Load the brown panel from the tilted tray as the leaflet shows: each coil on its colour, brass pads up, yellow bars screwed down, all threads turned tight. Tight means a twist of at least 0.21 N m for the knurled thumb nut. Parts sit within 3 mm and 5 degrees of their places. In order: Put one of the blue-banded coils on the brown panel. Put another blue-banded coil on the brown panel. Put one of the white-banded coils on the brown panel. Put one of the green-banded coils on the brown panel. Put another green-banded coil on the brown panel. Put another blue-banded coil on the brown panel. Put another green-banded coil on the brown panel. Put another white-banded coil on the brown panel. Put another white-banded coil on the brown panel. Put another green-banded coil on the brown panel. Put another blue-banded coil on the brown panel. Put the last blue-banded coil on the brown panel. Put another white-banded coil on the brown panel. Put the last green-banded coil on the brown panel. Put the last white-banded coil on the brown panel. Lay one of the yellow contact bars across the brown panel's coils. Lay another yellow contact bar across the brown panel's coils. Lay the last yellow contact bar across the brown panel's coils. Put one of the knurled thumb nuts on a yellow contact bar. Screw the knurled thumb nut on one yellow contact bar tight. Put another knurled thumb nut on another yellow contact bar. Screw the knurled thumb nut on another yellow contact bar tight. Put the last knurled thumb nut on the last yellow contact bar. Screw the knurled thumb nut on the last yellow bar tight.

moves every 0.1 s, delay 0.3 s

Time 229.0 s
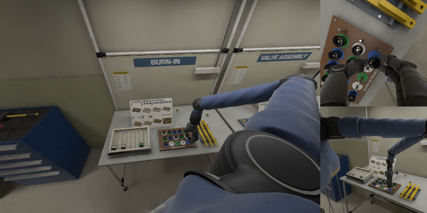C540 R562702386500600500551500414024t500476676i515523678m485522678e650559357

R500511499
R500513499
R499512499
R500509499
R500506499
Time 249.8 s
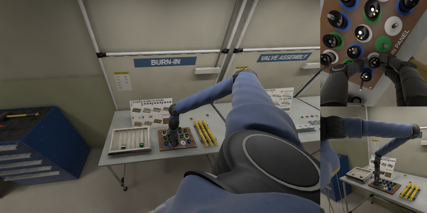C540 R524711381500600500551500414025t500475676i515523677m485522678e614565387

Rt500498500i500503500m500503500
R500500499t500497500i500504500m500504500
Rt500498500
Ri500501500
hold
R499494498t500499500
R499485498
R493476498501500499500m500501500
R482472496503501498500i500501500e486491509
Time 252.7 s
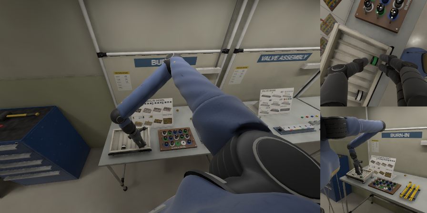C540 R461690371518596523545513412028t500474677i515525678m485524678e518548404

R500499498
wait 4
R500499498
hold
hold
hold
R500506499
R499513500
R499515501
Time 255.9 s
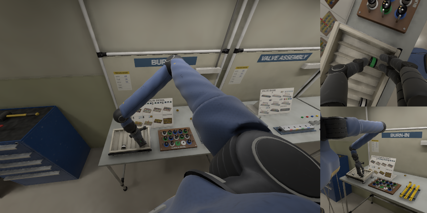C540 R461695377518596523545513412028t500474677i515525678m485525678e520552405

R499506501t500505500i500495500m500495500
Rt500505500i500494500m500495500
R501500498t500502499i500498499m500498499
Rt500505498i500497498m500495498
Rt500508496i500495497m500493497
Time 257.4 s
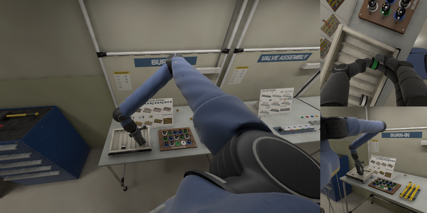C540 R462687376516595526544516412012t500482675i515513675m485520678e522546405

R524474533506502503500e535466498
R527483539506502502500e546483500
R528490542506501502500e550494500
R527500541506501503500e552510500
R525508538507502503500e551521501
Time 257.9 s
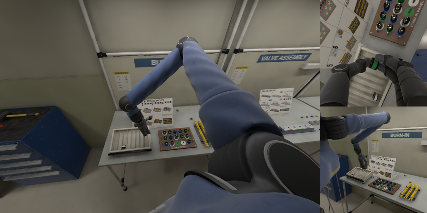C540 R473671391511593535540528413012t500482675i515513675m485520678e540529405

R520524529507502503500e533529502
R512539518507502503500e512532503
R505549507507501503500e500536503
R501550500507501504500
R500545496507501504500e503548503
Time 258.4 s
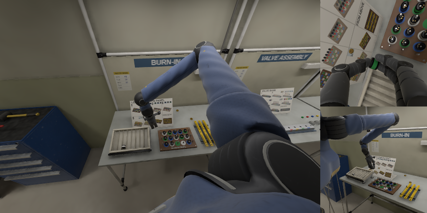C540 R483681410507589544535539415012t500482675i515513675m485520678e557539405

R500538496506501503500e513553500
R501528496t500506498m500489496e515543498
R501518497502500502500e512527497
R499509497502500502500e512520497
R499504497e512515497
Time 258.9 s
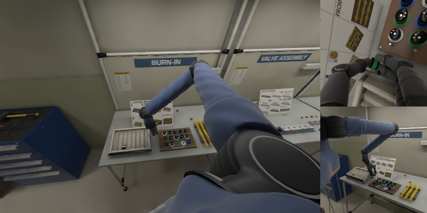C540 R485703410505585552531549418012t500482675i515513675m485520678e558562405

Re510509498
hold
R499498499
hold
R499500499
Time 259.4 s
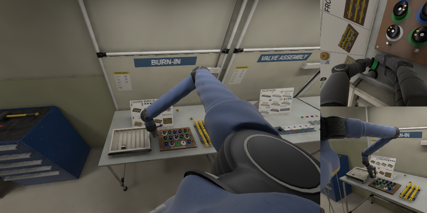C540 R484706410503584554530550419012t500482675i515513675m485520678e561568405

R498507499500500499500
R498514500
R498513500500500499500
R499508499t500505498m500492497
R500503499t500502499m500497499
Rt500499500i500501500m500501500
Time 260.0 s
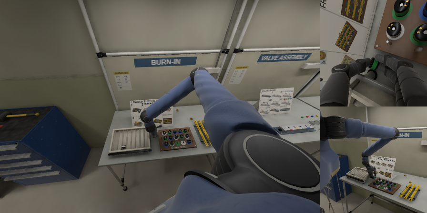C540 R484710411504584553531550419012t500482675i515513675m485520678e559571405

Rt500498500i500502500m500503500
Ri500503500
Ri500502500
R499498497t500498500i500503500m500503500
R498496490t500497500i500505501m500502500
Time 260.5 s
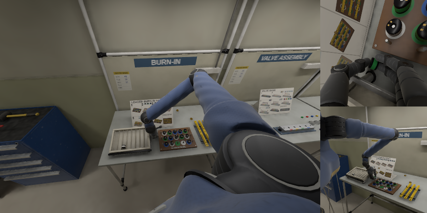C540 R484712411504584554531550419016t500479676i515514675m485522678e559572405

R497494483499500500500t500495501i500509502m500503501
R496495486493501500500t500494501i500509502m500503500
R497496494485501501500t500495501i500508502m500503500
R498497501481500502500t500494500i500507501m500504500e533487497
R499498506480500502500
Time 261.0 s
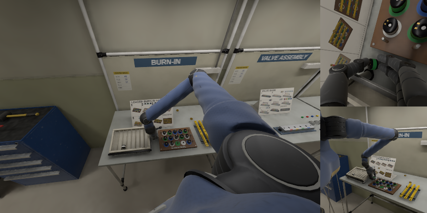C540 R483711406504585552531548418025t500475676i515521677m485525678e558571405

R498500507480500502500t500495500i500506500m500505500
R497501507480500503500i500504500
R498502506480500503500
R499503505482500503500
R500502502489500502500
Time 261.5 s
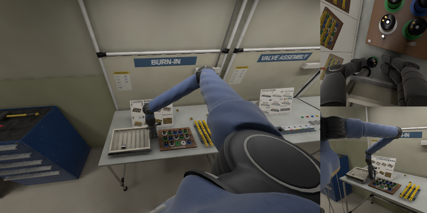C540 R482712408503598521530519406041t500468676i515531678m485531678e570567403

R500500500
hold
hold
R498500500
R496501501t500504500i500496500m500496500
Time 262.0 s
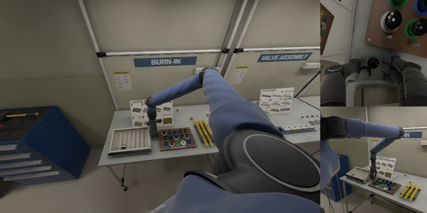C540 R481713409500600500530500404043t500467677i515532678m485532678e572567403

R496501501t500512500i500488500m500488500
Rt500512500i500488500m500488500
R500498499500500500500t500502499i500498499m500498499
Rt500505498i500496498m500496498
Rt500509497i500494498m500494498
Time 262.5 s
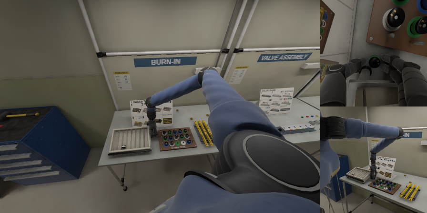C540 R480714410500600500530500404030t500474677i515526678m485526678e571568403

Rt500510497i500492498m500492498
hold
hold
R500489498
R502478497500499500500e505488500
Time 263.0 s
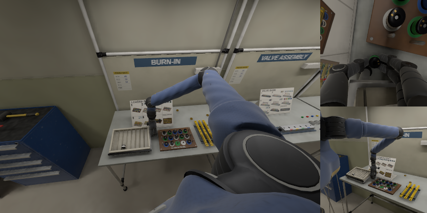C540 R480714410500600500530500404023t500477676i515523677m485523677e571568403

R507469495500497500500
R515465491500496500500
R528470484500496500500
R538480480499495500500
R544489477499495499500e543494486
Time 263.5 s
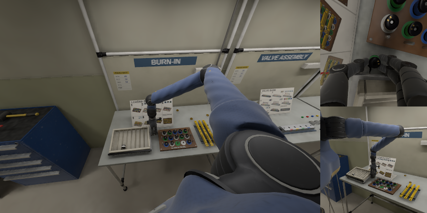C540 R483705408500600500532500405023t500477676i515523677m485523677e578561402

R545494477500495499500e543496484
R545496476500495499500e545497482
R546497475499495499500e546500479
R546496475499495500500e547501475
R546496476500495500500e547499473
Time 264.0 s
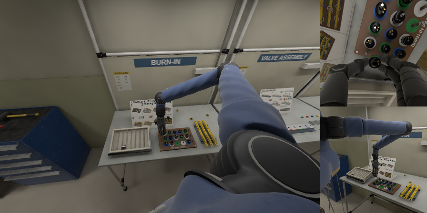C540 R504698398500600500541500409023t500477676i515523677m485523677e601559394

R545496476500495500500e544500471
R541495478499495500500
R532497482499496499500
R522498488500498499500
R510500493
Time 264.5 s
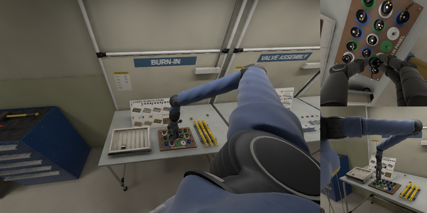C540 R528695386500600500549500413023t500477676i515523677m485523677e626557379

R503502497
R500502499
R500501499
R500500499
hold
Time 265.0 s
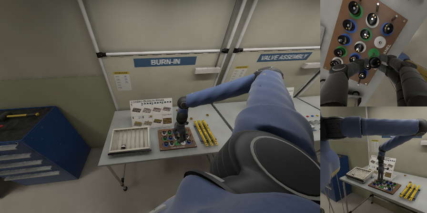C540 R536696383500600500551500414023t500477676i515523677m485523677e631558376

hold
R499499498
hold
hold
R499502500
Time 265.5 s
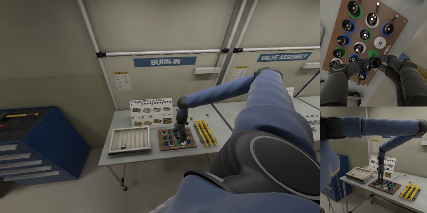C540 R536697383500600500551500414023t500477676i515523677m485523677e631558376

R499507500
R499512499
R500515499
R500518499e498510501
R500519499
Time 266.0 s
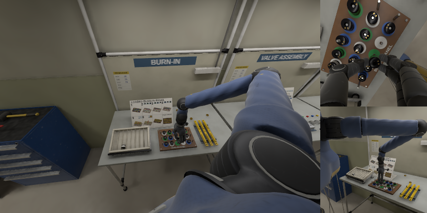C540 R536700383500600500551499414023t500477676i515523677m485523677e629559377

R500516498
R500510499
R500505498
R500503498
hold
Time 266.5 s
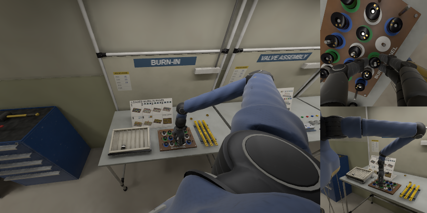C540 R536710383501600499551499414023t500477676i515523677m485523677e627564379

hold
R500500499t500506499i500495499m500495499
Rt500502500i500498500m500498500
Rt500499500i500501500m500501500
Rt500498500i500502500m500502500
Rt500497500i500503500m500503500
hold
Rt500498500
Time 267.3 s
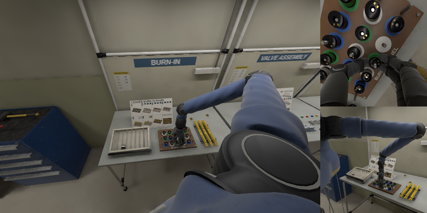C540 R536711383500600500551500414025t500476676i515524678m485524678e627564379

Rt500498500
R499497498t500498500
R499488498
R497478498t500498500
R489469497501500499500m500501500
R478466496502500498500t500501500i500498500m500498500
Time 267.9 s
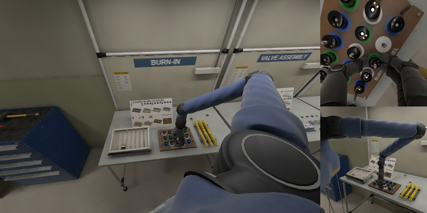C540 R536710383500600500551500414031t500473676i515527678m485526678e627564378

R463475494503501497500t500502500e468496524
R451486492503501497500t500502501e449498534
R445492491503501497500t500501500i500498500m500498500e439502536
R445494491503501497500t500505499i500495499m500495499e435503533
R446494490503501497500t500501500i500500501m500500501e433502530
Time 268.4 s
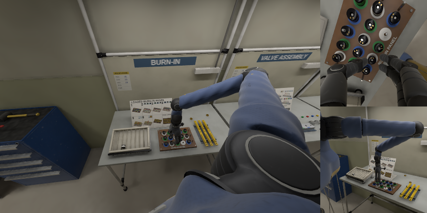C540 R522696381503600504551502414029t500474676i515525678m485525678e615561387

R446493490504501498500t500499500i500501500m500501500e433500526
R446494490504501498500t500498501
R446494490503501498500i500501500
R446494490503501498500m500501500
R446494491504501498500e430500509
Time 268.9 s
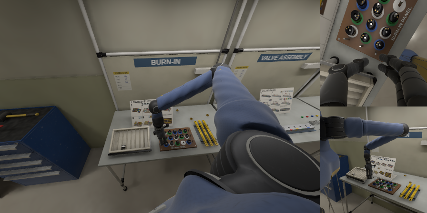C540 R494694376507599510549505413027t500475676i515524678m485524678e578562402

R446494491504501497500e429499506
R446494490503501498500e432499501
R447494490503501498500
R448494490503501498500
R449494490503501498500e440500492
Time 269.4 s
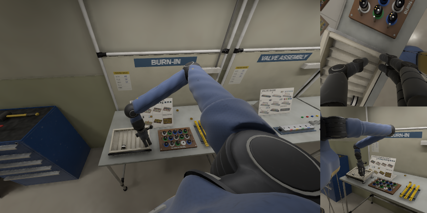C540 R465692372511598515547508412028t500474677i515524678m485524678e540562406

R450494491504501498500e435483489
R450494491504501498500
R451494491503501498500
R460495492502501499500
R471496495502501500500e452459481
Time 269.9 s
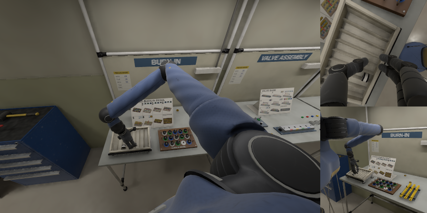C540 R438688367516597521546511412028t500474677i515524678m485524678e505557401

R484499497502500500500e462456484
R492499498e485482493
R500504497
R501500500
R501501500
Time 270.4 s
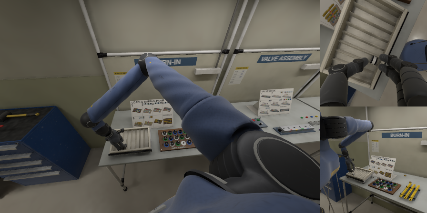C540 R425689366518596523545513412028t500474677i515524678m485525678e486547394

hold
hold
hold
R500499498
hold
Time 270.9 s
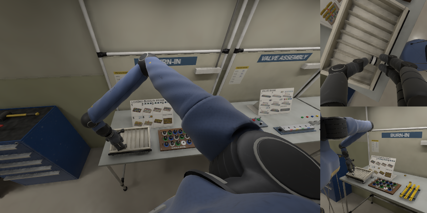C540 R425689365517596523545513412028t500474677i515524678m485524678e485547393

R500499499
hold
R499501500
R499509502
R499515504
R499515503
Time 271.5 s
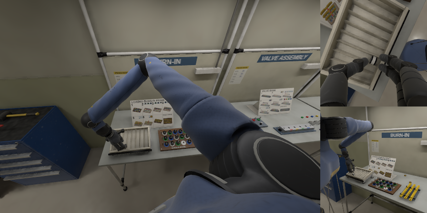C540 R425690366517596523545513412028t500474677i515524678m485524678e485547393

R499512502
R499508501
R499503502
R499499507
R499497511
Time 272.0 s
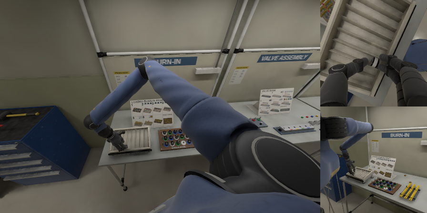C540 R424697368518596523545513412028t500474677i515524678m485524678e485553393

R499496513
R499496512
R499497507
Rm500499501
R500498496
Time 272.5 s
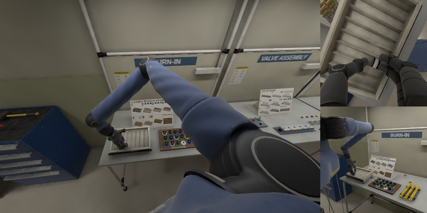C540 R424696373517596523545513412028t500474677i515524678m485525678e487552395

R501497493
R501497494
R501498496
R501499497
Rm500500499
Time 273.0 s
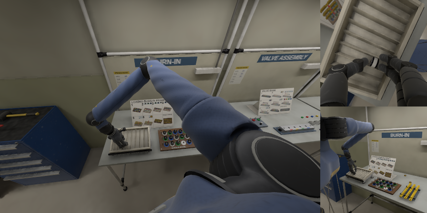C540 R424696373517596523545513412028t500474677i515524678m485524679e487551394

hold
hold
R499504500m500501500e497503500
R499509501t500504500i500496500m500497500
R500509501t500505500i500495500m500496500
R500507501t500505500i500495500m500496500
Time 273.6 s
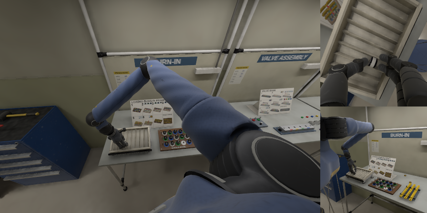C540 R424696373517596523545513412027t500474677i515524678m485524678e487552394

Rt500505500i500495500m500496500
Rt500501500i500499500m500501500
R500499498t500503498i500498499m500498499
Rt500507497i500496498m500495498
Rt500509497i500494498m500492498
